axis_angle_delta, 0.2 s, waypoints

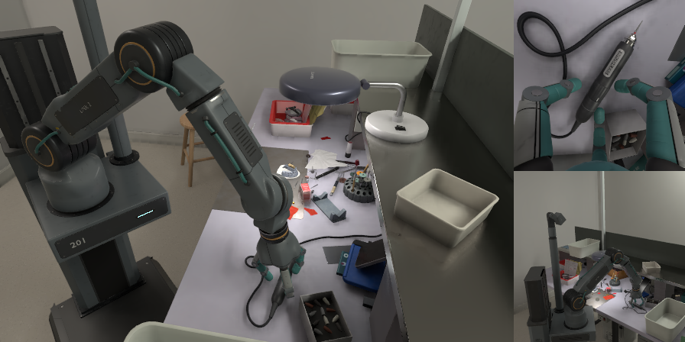R 550 292 23, 10 16 -98, 84 51 17, 54, tips 0 -38 146, 29 17 144, -29 17 144. Camera 903 -74 664, -65 52 -56, 62 78 0

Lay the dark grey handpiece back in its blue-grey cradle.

position: 0.0 0.0 0.0; gripper: 4.2; thumb: 0.0 0.6 0.5; index: -0.7 -0.4 0.2; middle: 0.7 -0.4 0.2
